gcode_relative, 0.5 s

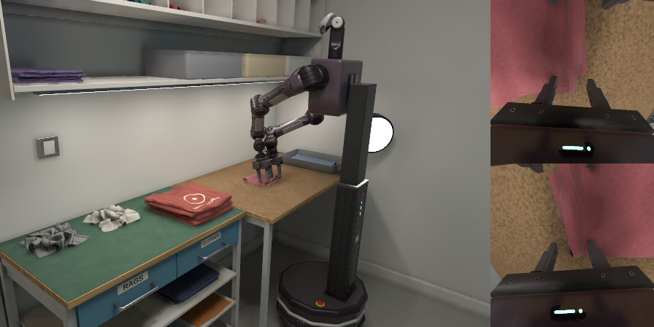R 387 -44 829, -24 2 -97, 97 -6 -24, 52. L 395 73 828, -24 2 -97, -97 7 24, 52. Base. Camera -716 1790 1517, 57 -78 -28, -80 -60 3

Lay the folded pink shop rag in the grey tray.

T1 G91 G1 X-2.2 Y0.6 Z-0.1
T2 G91 G1 X-2.4 Y0.2 Z0.9
